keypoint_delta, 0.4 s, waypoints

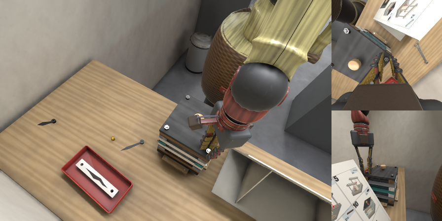R 166 501 204, 0 100 1, 15 1 -99, 19. Base. Camera 695, 7 83 55, 100 -8 0

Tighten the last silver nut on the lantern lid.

R501500500495499488504499513 B500500500
